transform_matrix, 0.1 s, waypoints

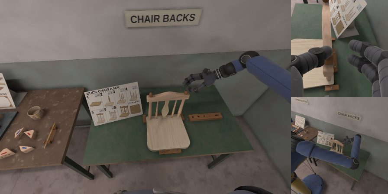R 766 -315 369, 9 80 -60, 100 -8 4, 28, tips 0 -25 175, 15 26 178, -15 27 178. Base. Camera 131 -11 999, 66 -2 -75, -3 -100 0
matrix: 0.012 0.996 0.091 0.766 0.597 -0.081 0.798 -0.315 0.802 0.045 -0.596 0.369; gripper: 0.028; thumb: 0.000 -0.025 0.175; index: 0.015 0.026 0.178; middle: -0.015 0.027 0.178
base: 0.000 0.000 0.000

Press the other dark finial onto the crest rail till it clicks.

matrix: 0.012 0.994 0.107 0.766 0.600 -0.093 0.795 -0.314 0.800 0.055 -0.597 0.364; gripper: 0.034; thumb: 0.000 -0.031 0.178; index: 0.015 0.026 0.177
